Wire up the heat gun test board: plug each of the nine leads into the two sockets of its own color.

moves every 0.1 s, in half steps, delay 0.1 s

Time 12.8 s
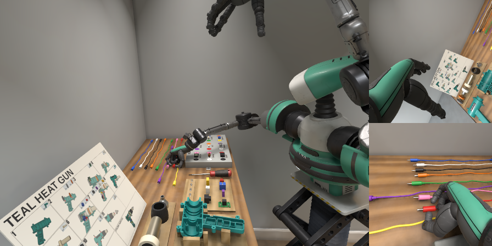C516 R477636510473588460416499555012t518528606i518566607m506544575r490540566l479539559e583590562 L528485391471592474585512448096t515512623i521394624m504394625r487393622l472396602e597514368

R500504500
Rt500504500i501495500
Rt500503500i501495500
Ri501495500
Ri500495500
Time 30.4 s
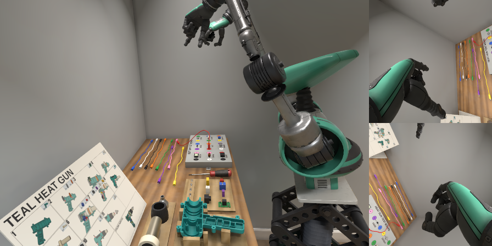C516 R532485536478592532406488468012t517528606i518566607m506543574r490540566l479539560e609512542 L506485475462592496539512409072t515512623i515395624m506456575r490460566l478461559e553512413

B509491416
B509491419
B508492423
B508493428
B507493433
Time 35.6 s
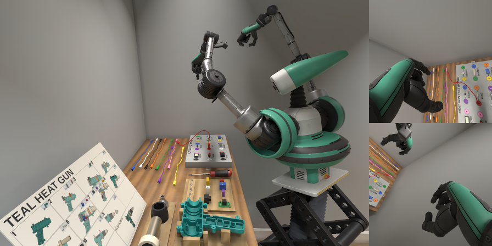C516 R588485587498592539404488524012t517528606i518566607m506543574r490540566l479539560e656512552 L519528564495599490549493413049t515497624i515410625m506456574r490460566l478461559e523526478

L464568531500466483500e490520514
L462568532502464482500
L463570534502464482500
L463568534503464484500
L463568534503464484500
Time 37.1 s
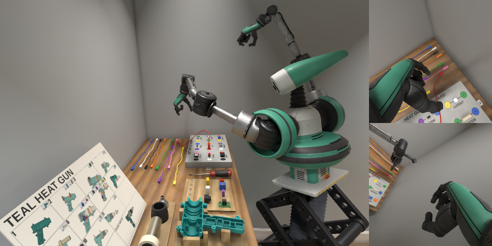C516 R588485587498592539404488524012t517528606i518566607m506543574r490540566l479539560e656512552 L494581590534591523594469484050t515497624i515410625m506456574r490460566l478461559e517549491

L474568524513464489500
L476568523514462491500e496526506
L476568521513462494500
L479568518513464494500
L482570517514464493500
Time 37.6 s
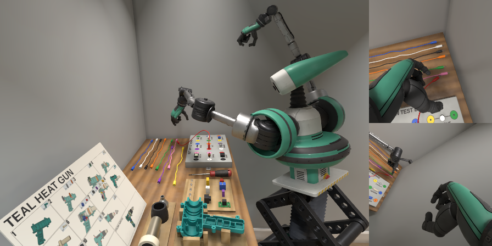C516 R588485587498592539404488524012t517528606i518566607m506543574r490540566l479539560e656512552 L487599596530585544592462511050t515497624i515410625m506456574r490460566l478461559e516556494

L486572513515462495500
L487568511513464495500
L492544507508478497500
L497516503504492499500
hold
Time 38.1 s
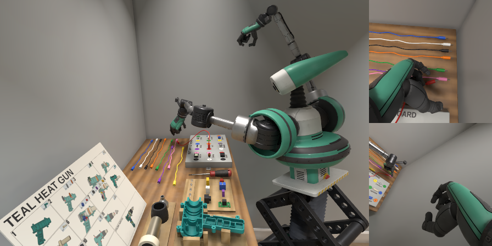C516 R588485587498592539404488524012t517528606i518566607m506543574r490540566l479539560e656512552 L484612599522579557586457528050t515497624i515410625m506456574r490460566l478461559e515563495

hold
hold
hold
L508526499500502500500
L516550497500504500500e492512496
L520564495500504500500
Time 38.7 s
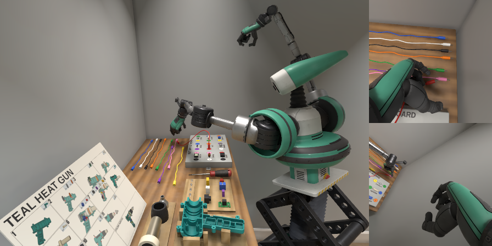C516 R588485587498592539404488524012t517528606i518566607m506543574r490540566l479539560e656512552 L485613599522579558586456527050t515497624i515410625m506456574r490460566l478461559e515563494

L514556497500504500500
L509546497
L504532501
L510516503
L518506504
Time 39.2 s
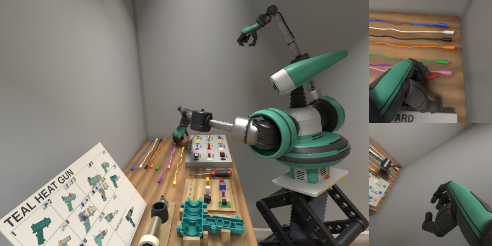C516 R588485587498592539404488524012t517528606i518566607m506543574r490540566l479539560e656512552 L488626599523579557587457525049t515497624i515410625m506456574r490460566l478461559e514568493

L526506508
L524506509
L519506506
Li498500500
Li498500501
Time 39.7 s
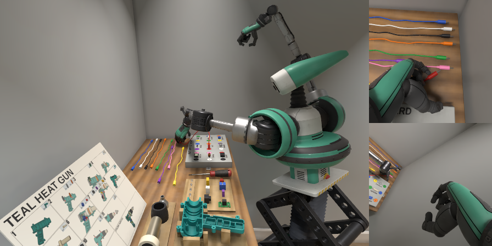C516 R588485587498592539404488524012t517528606i518566607m506543574r490540566l479539560e656512552 L492626600522579557587457525050t515497624i516409625m506456574r490460566l478461559e514567494

hold
L504504501t500499499i498504496
L504498501t500494494i499510487
L503488501t501489486i501511483
L500474500t501489484i502509487
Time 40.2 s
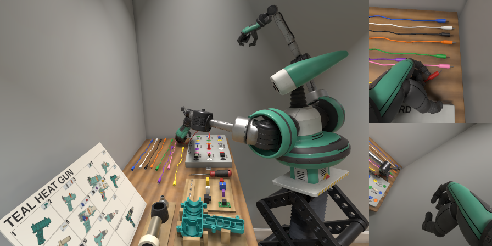C516 R588485587498592539404488524012t517528606i518566607m506543574r490540566l479539560e656512552 L493627600523579557587457525044t515495623i515416621m506456574r490460566l478461559e514568494

L500472500t501490488i502509494
Lt501489495i501510499
L500498500t500492499i500505500
L500504500499500503500t500493500i500505500
L500504500498500507500t499501499i500503498m500500499
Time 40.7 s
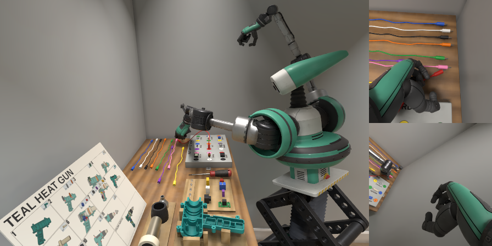C516 R588485587498592539404488524012t517528606i518566607m506543574r490540566l479539560e656512552 L493623600523579557587457525018t517476607i517431608m506456574r490460566l478461559e514566494

L501502502496500514500t500493497i502512495m500500497r500499498l501499498e509486508
L501504502494500521500t500502500i500501500m500501500r500500501l501500500
L501502504492500526500t501498501m500500501r500500501
L501504504491500529500t501495499i500503500m500500501r499500500
L502504506491500530500t502485494i503514493m500500497r500500497l500500498
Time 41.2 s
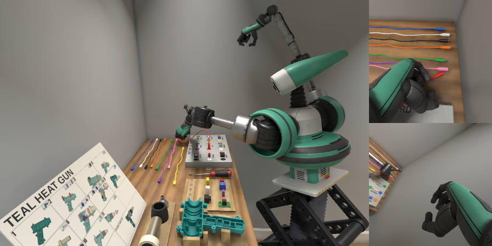C516 R588485587498592539404488524012t517528606i518566607m506543574r490540566l479539560e656512552 L492624601510584553592472527012t517473606i518435607m506457574r490460566l479461559e517564498

L501504504491500530500t500499499i500501500m500500501r500500501l500500501
L499504504491500530500t500505502i499493503r500500501l500500501
L499502504493500528500
L501502504496500518500
hold
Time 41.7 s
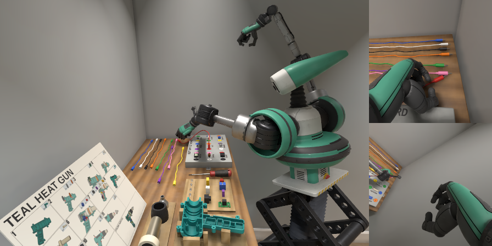C516 R588485587498592539404488524012t517528606i518566607m506543574r490540566l479539560e656512552 L491625601490588547596497527009t518470606i518436607m506457574r490460566l479461560e522564502

hold
hold
hold
L483480506500494500500
L467460515500490500500
L458448521500488500500
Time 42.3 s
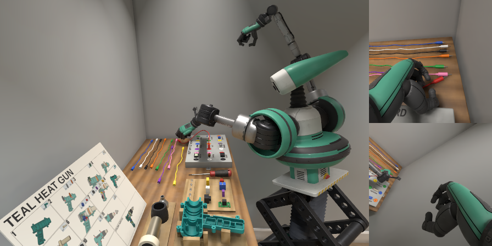C516 R588485587498592539404488524012t517528606i518566607m506543574r490540566l479539560e656512552 L489623602486588546595500530011t518472606i518435608m506457575r490460566l479461560e524564504

L462454519500488500500
L474470511
hold
hold
hold
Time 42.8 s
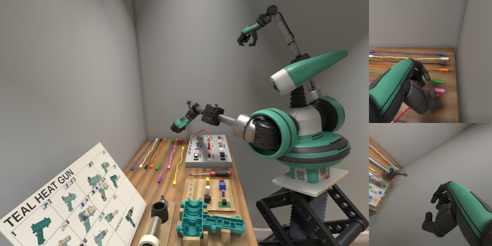C516 R588485587498592539404488524012t517528606i518566607m506543574r490540566l479539560e656512552 L483615606483588545593500536011t518472606i518435608m506457575r490460566l479461560e529565509

L506464494494514500500
L513432487487528498500e473446465
L518412479485536499500
L521416476485536499500
L524416473485536499500
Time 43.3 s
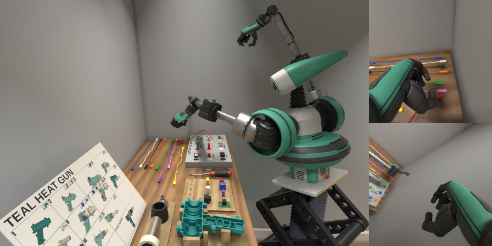C516 R588485587498592539404488524012t517528606i518566607m506543574r490540566l479539560e656512552 L486602603491591540598502517011t518472606i518435608m506457575r490460566l479461560e523554501

L526420472485536499500
L528420469484536501500
L529422469484536503500e488458458
L533422466484536503500e490460459
L534422463486536503500e491462463
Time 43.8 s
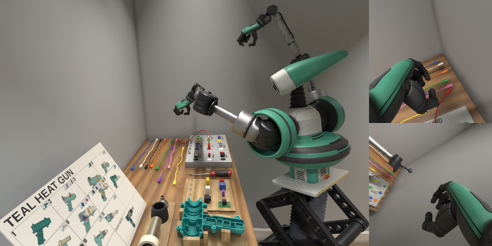C516 R588485587498592539404488524012t517528606i518566607m506543574r490540566l479539560e656512552 L493582595500596528599504485011t518472606i518435608m506457575r490460566l479461560e518543490

L534422463487536505500e493466462
L536424462486536507500e497468465
L538424462486536507500e499470466
L540422461486536507500
L539424459486536509500
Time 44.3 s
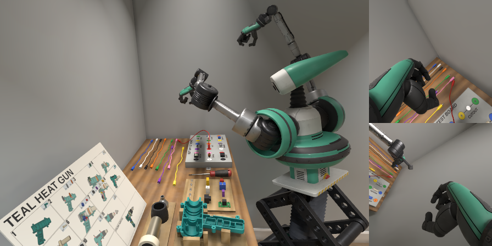C516 R588485587498592539404488524012t517528606i518566607m506543574r490540566l479539560e656512552 L502562584502599516589505454011t518472606i518435608m506457575r490460566l479461560e517535481

L539422459489536510500
L539424459489536510500
L539426459489536510500
L539424459491536511500e511472475
L541424459491536511500e513472476
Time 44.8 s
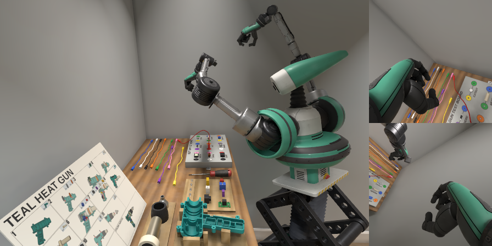C516 R588485587498592539404488524012t517528606i518566607m506543574r490540566l479539560e656512552 L512543574496600506569507428011t518472606i518435608m506457575r490460566l479461560e519529474

L541422459492536513500e514474480
L540422461492536513500e516476484
L538424462494536515500
L536422462494536515500
L536422462496536514500
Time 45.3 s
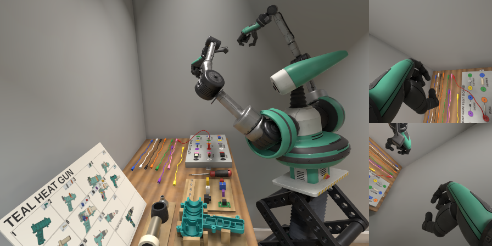C516 R588485587498592539404488524012t517528606i518566607m506543574r490540566l479539560e656512552 L521523563484599503542509410011t518472606i518435608m506457575r490460566l479461560e523523469

L535420465496536514500
L533420467497536516500
L531418468499534515500e533472497
L530418471501536516500e535470498
L524416473501536516500e540470505
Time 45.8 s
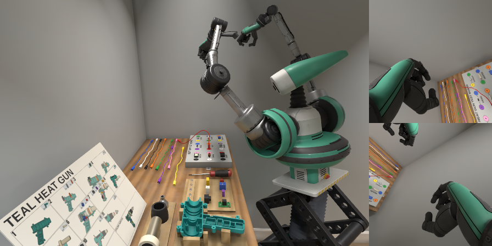C516 R588485587498592539404488524012t517528606i518566607m506543574r490540566l479539560e656512552 L529502555473596507510511401011t518472606i518435608m506457575r490460566l479461560e530516469

L522414478501536516500e549472515
L519420481503532514500
L511450490503522509500
L505480496
hold
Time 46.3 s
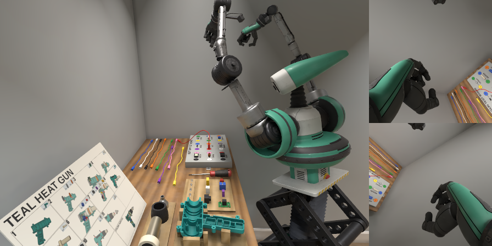C516 R589485587498592539404488524012t517528606i518566607m506543574r490540566l479539560e656512552 L534485551465592518483512402011t518472606i518434608m506457575r490460566l479461560e539511472

L497500499
hold
hold
B500500503
B501501512
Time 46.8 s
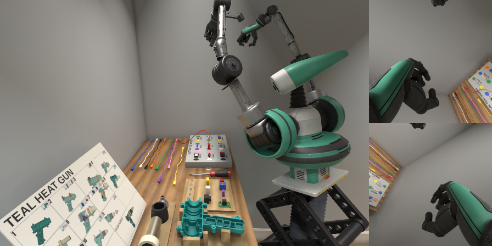C516 R588485587498592539404488524012t517528606i518566607m506543574r490540566l479539560e656512552 L533485551465592518483512402011t518472606i518434608m506457575r490460566l479461560e539511472

B502501526
B503502540
B504503553
B504504563
B505504571
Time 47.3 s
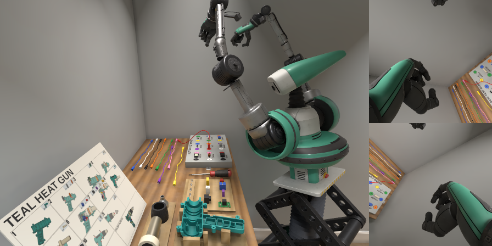C516 R572485582493592538401488511012t517528606i518566607m506543574r490540566l479539560e641512556 L522485539463592513496512401011t518472606i518434608m506457575r490460566l479461560e538511459

B505504576
B505504579
B505504579
B505504576
B505504571
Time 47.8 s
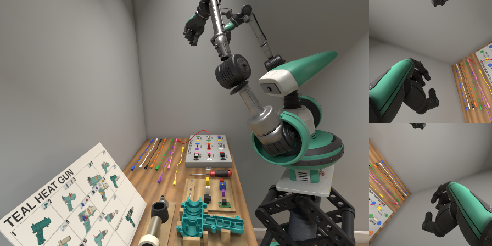C516 R543485566484592535402488487012t517528606i518566607m506543574r490540566l479539560e619512558 L505485512461592504520512403011t518472606i518434608m506457575r490460566l479461560e539511441

B504503563
B504503552
B503502540
B502501526
B501500512
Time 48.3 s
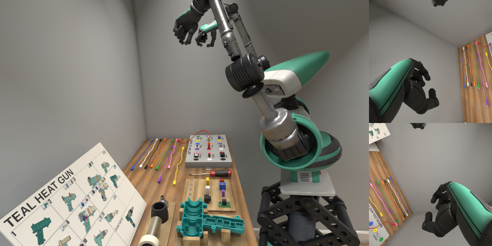C516 R521485546477592531407489466012t517528606i518566607m506543574r490540566l479539560e596512554 L496485485461592495541513410011t518472606i518435608m506457575r490460566l479461560e545511423

hold
hold
hold
hold
hold
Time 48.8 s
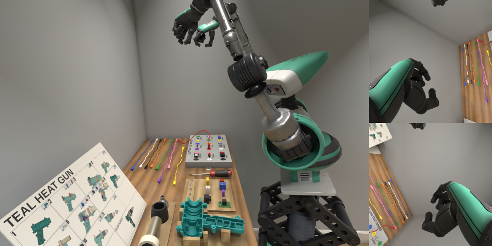C516 R520485545477592531407488465012t517528606i518566607m506543574r490540566l479539560e596512554 L496485484461592495542512410011t518472606i518434608m506457575r490460566l479461560e545511422

E494501
E473505
E441511
E406517
E377522
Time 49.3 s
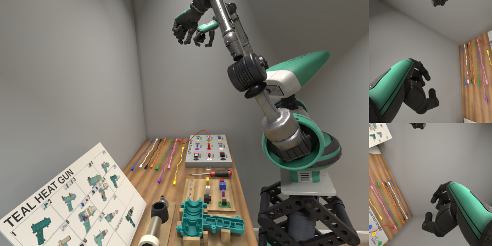C516 R520485545477592531407488465012t517528606i518566607m506543574r490540566l479539560e596512554 L496485484461592495542512410011t518472606i518435608m506457575r490460566l479461560e545511422

E361525
E360525
E374522
E402517
E439511
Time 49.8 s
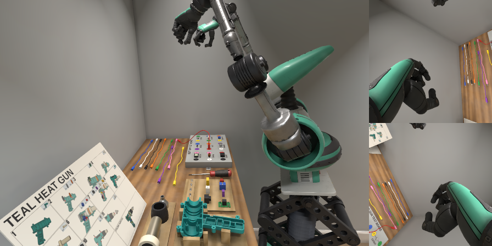C516 R520485545477592531407488465012t517528606i518566607m506543574r490540566l479539560e596512554 L496485484461592495542512410011t518472606i518435608m506457575r490460566l479461560e545511422

hold
hold
hold
hold
hold
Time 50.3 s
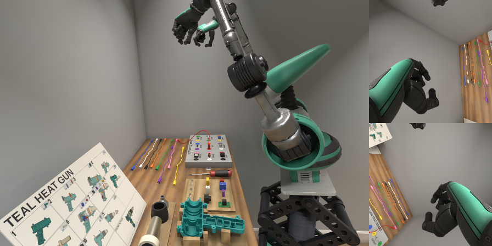C516 R520485545477592531407488465012t517528606i518566607m506543574r490540566l479539560e596512554 L496485484461592495542512410011t518472606i518434608m506457575r490460566l479461560e545511422

hold
R491542495494504492500t499497500i499503500
R481584489487508484500t499491502i499508500
R472608487485510481500t498487503i498513503
R468606482485510481500t497484510i498516511e482542545
R464604478484510480500t499486514i499515517e479538532
